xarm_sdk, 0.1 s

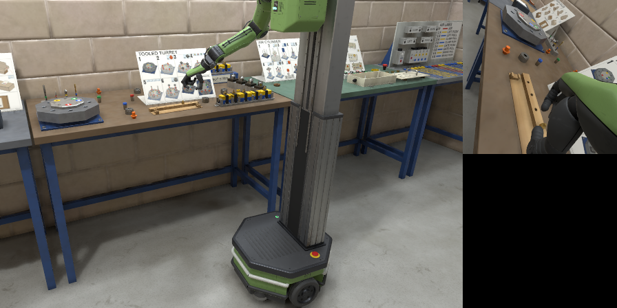R 340 -439 974, 4 -11 -99, 86 -49 9, 16, tips 17 25 107, 17 69 108, 7 43 74, -10 40 66. Base. Camera 960 1369 1472, -39 -83 -41, -91 42 3
arm.set_servo_cartesian([339.9, -439.2, 974.4, 174.6, 4.2, 59.8])
arm.set_gripper_position(140)
arm.move_thumb(17.3, 25.3, 106.6)
arm.move_index(17.2, 69.0, 108.0)
arm.move_middle(6.6, 43.3, 74.4)
arm.move_ring(-9.8, 40.2, 66.0)
base.move(0.0, 0.0, 0.0)

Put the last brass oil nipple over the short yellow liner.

arm.set_servo_cartesian([355.9, -474.1, 975.4, 173.2, 5.7, 54.7])
arm.move_thumb(17.3, 25.2, 106.6)
arm.move_index(17.6, 69.2, 108.1)
arm.move_middle(6.6, 43.3, 73.7)
arm.move_ring(-9.8, 40.2, 65.4)
